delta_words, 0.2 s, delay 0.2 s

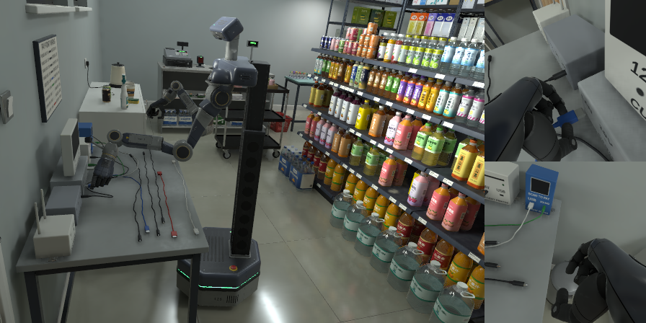R -464 595 2035, 2 94 -34, -100 0 -6, 13, tips 17 27 106, 17 67 107, 7 44 74, -10 40 66, -21 39 60. L -571 721 1341, -35 93 -11, -24 2 97, 4, tips 18 -33 107, 19 -58 109, 6 -45 62, -11 -43 55, -22 -42 50. Base. Camera 752, 4 37 93, 99 -10 0

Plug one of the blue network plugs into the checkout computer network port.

R right 0 open 1t500499500i500500500m500500500r500500500l500500500 L right 1 away 1 close 4t502491495i501510494m500500500r501500501l500500500 B500500500
